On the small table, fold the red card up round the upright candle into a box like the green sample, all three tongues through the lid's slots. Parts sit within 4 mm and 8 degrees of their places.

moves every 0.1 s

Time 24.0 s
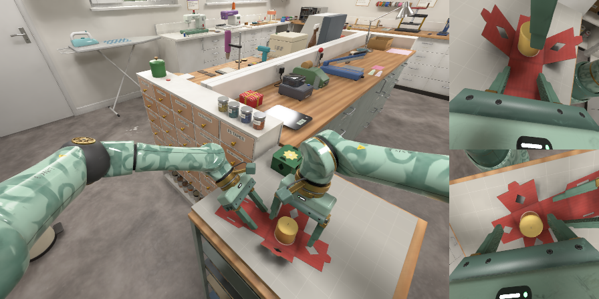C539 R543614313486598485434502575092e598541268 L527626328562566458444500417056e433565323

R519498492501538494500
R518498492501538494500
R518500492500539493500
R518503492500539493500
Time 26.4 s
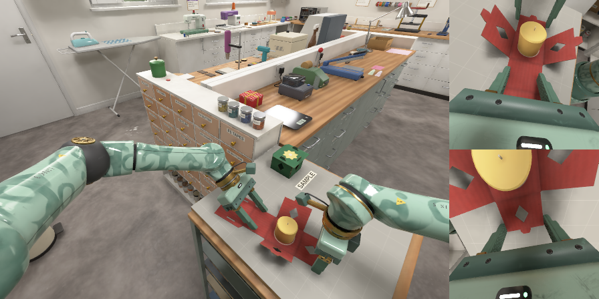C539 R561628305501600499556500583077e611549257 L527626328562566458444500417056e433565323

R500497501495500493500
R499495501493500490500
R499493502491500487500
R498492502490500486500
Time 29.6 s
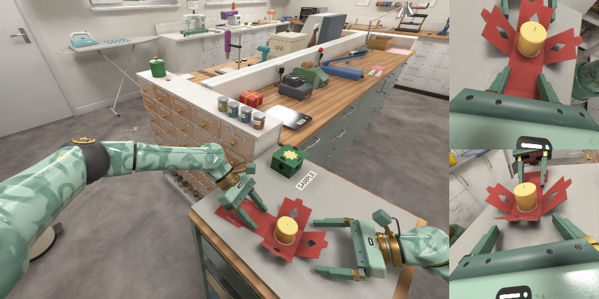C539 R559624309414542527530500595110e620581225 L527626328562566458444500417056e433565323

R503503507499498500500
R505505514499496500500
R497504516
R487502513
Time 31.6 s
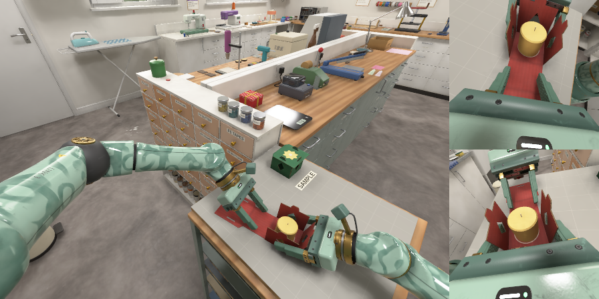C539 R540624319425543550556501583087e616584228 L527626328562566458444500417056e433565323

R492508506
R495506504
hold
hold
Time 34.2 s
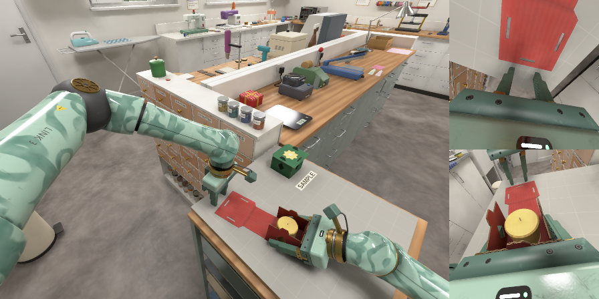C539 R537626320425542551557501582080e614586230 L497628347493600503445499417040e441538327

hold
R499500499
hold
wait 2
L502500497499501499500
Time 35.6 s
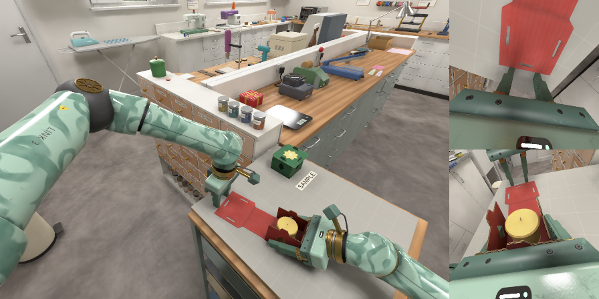C539 R537626320425543551557501582080e614586230 L499628345493600503444499417040e443538328

L503498497
L503496497
L503495498
L502494498
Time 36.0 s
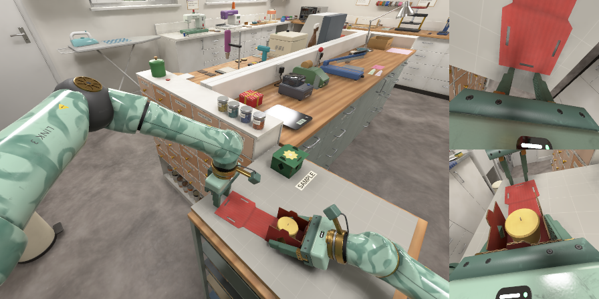C539 R537626320425543551557501582080e614586230 L500627345493600503444499417040e443537327

L502492497
L503490497
L504488497499500498500
L505486496497500495500
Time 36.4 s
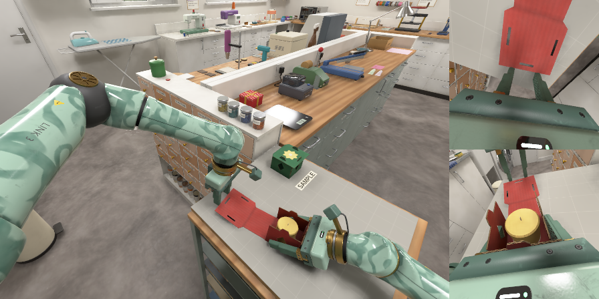C539 R537626320425543551557501582080e614586230 L500623345494600503444499417040e442535327

L506486495494500492500
L507487494491500487500
L509488493489500483500
L511489492488500482500
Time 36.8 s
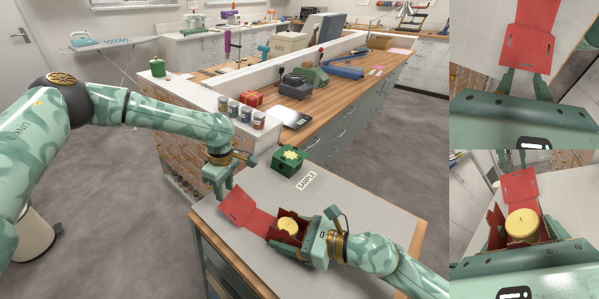C539 R537626320425543551557501582080e614586230 L503618343511599491444499417040e434536326

L512488492487500481500
L514485490487500481500
L516481488488500482500
L521477485489500483500
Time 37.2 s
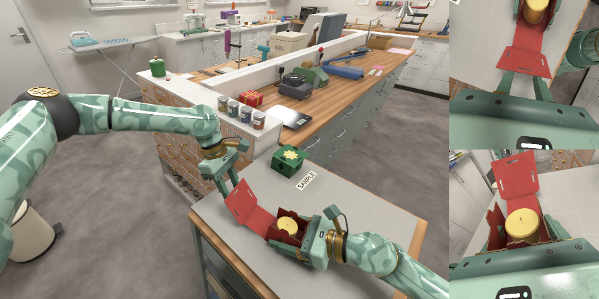C539 R537626320425543551557501582080e614586230 L508612339535591475444499417040e426542325

L525475482490500485500
L529477480492500489500
L532480478495500493500
L533484476498500496500
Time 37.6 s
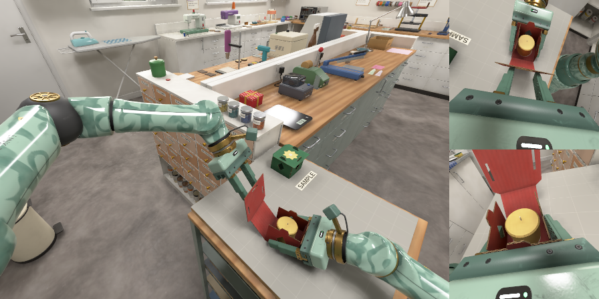C539 R537626320425543551557501582080e614586230 L521601330552577464444499417040e428543325

L533490476e522492505
L532497477
L530503480
L525507483
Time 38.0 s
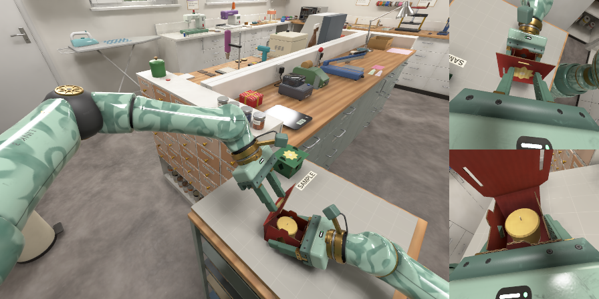C539 R537626320425542551557501582080e613586230 L536599321553577463444499417040e438541327

L520508485
L516508488500500500500
L513507491
L510506493
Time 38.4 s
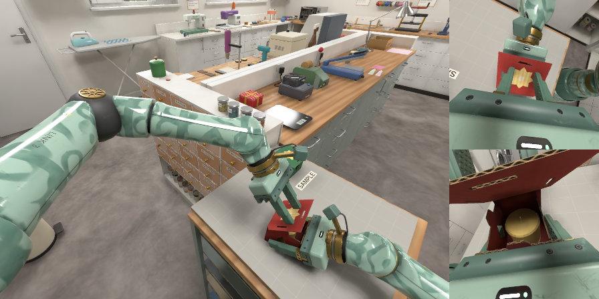C539 R537626320425542551557501582080e614586230 L543603315553577463444499417040e446543328

R500500500500500500510 L507504494
L504504496
L503503498
L502502499
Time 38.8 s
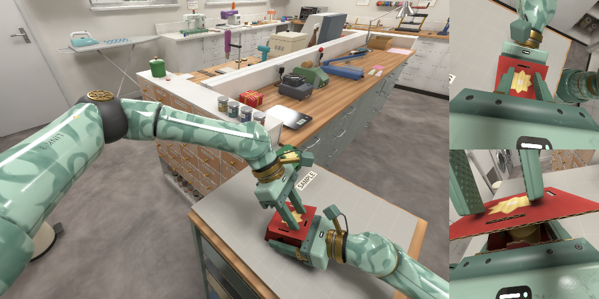C539 R537626320425542551557501582080e614586230 L546605314553577463444499417040e448544328

R499500500500500500503
hold
R500500499500500500497
hold
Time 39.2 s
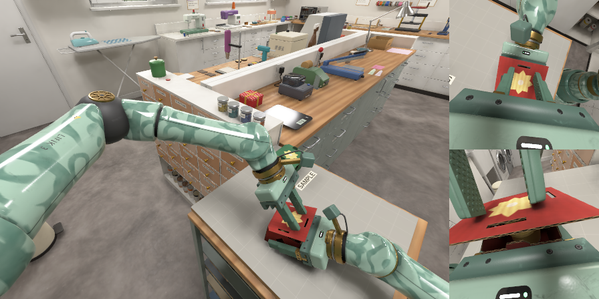C539 R537626320425542551557501582081e613586230 L546605313553577463444499417040e448544328

hold
R500500500500500500507
hold
hold
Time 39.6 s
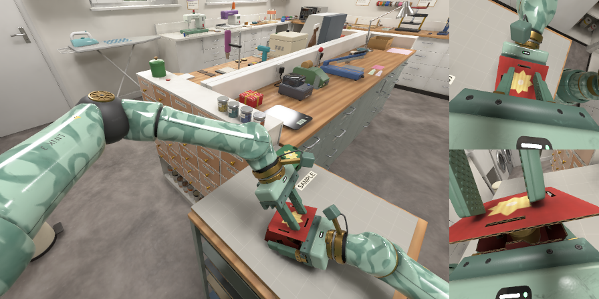C539 R537626320425542551557502582088e613586230 L546605313553577463444499417040e448544328

hold
R499499499
hold
hold
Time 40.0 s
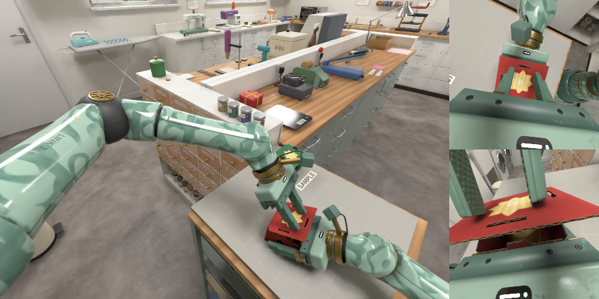C539 R537626320425542551557502582088e613586230 L546605313553577463444499417040e448544328

hold
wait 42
R500500500500500500493
hold
hold
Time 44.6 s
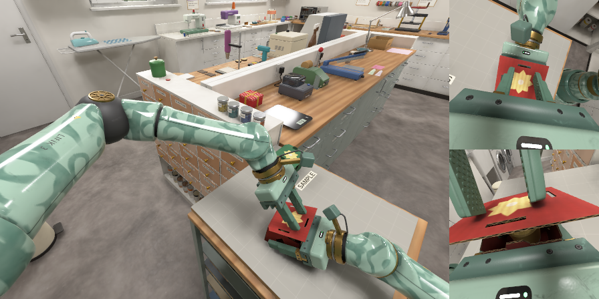C539 R537626320425542551557502582081e613586230 L546605313553577463444499417040e448544328

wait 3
L500500499
L501502498
L502504498
L502505498
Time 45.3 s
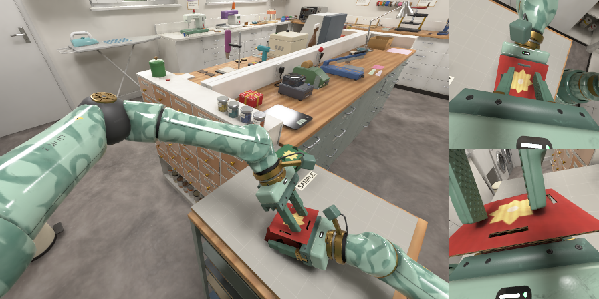C539 R537626320425542551557502582081e613586230 L547606313553577463444499417040e449544328

L502505498
L502505498
L502505498
L501505499
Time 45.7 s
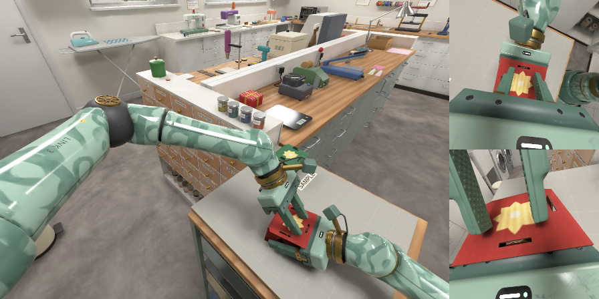C539 R537626320425542551557502582081e613586230 L548608312553577463444499417040e450546327

L500504499
hold
hold
R501499499500500500510
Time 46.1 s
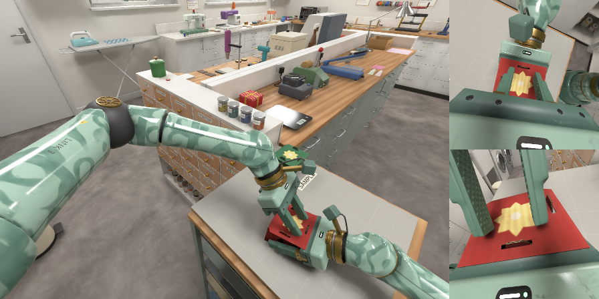C539 R537626320425542551557502582081e613586230 L548609312553577463444499417040e450546327

R503499498500500500518
R506499496
R508499493500500500507 L499502500
R511499491 L499503500
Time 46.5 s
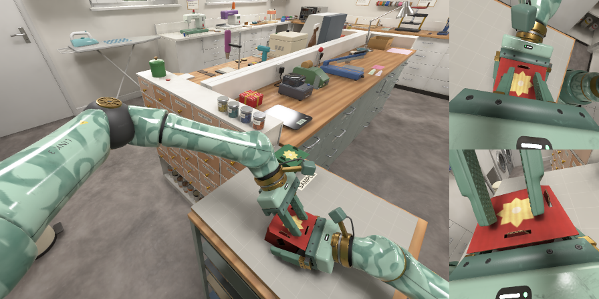C539 R540626318425542551557502582106e615586228 L547610312553577463444499417040e450547327

R513498490500500500503 L499503500
R514496490 L500503500
R513496491 L500503500
R507497495
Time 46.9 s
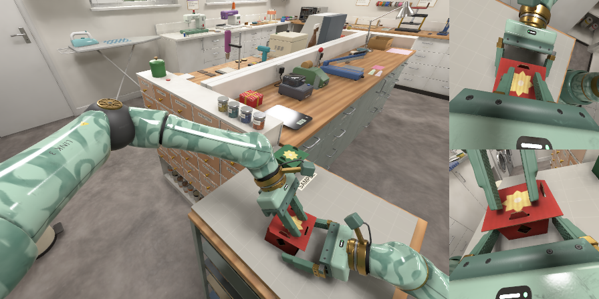C539 R546625314425542551557502582109e618584222 L548610313553576463444499417040e450547328

hold
R500500500
hold
R501498499 L499501500500500501519
R505490497 L498490501
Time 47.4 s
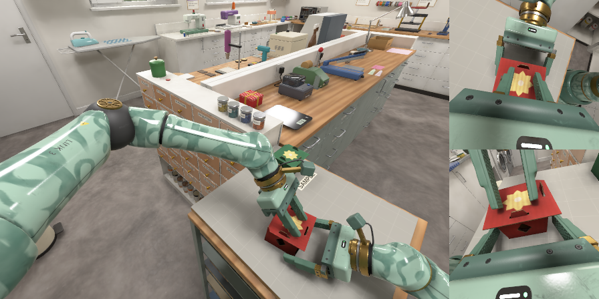C539 R546624314425542551557502582109e619584222 L547610313553576463444499417040e450547327

R510479493 L496477502500500500540
R513469490 L490466506500500500522
R514463489 L484463510500500500518
R514461489 L479464514
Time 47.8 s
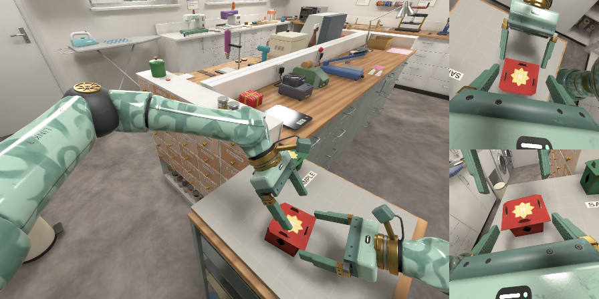C539 R552612310425542551557501582109e625577217 L543597315553577463444499417098e445540328

R513461490 L476466516500500500512
R511465491 L478470514
R509472493 L482476511
R505484496 L490486507
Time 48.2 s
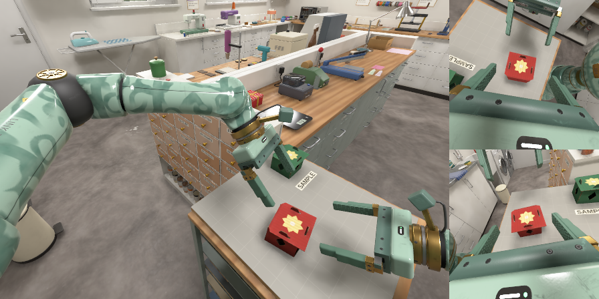C539 R558596306425542551557501582109e630568212 L533584322553577464444500417110e435534327

hold
hold
R500500500
hold
hold
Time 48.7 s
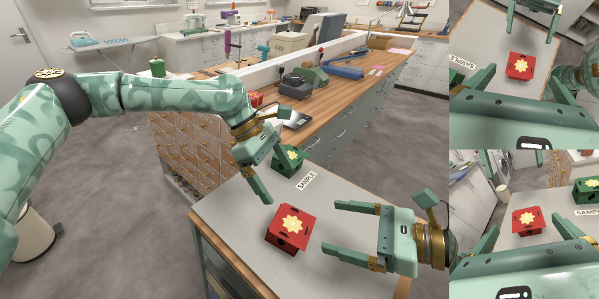C539 R558596306425542551557502582109e630568212 L533583322553577463444500417110e435534326

L499500499
hold
hold
hold
hold
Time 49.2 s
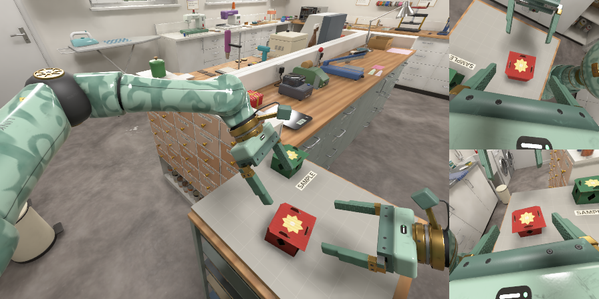C539 R558596306425542551557502582109e630568212 L533583322553577463444499417110e435534326

hold
hold
hold
hold
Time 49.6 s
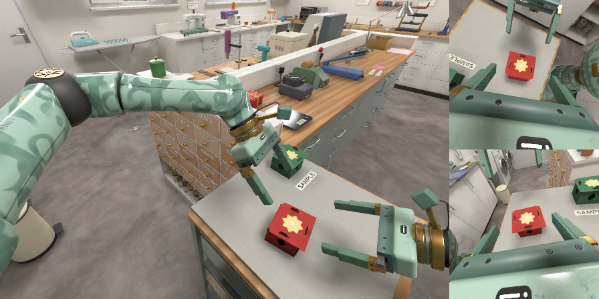C539 R558596306425542551557502582109e630568212 L533583322553577463444499417110e435534326

done
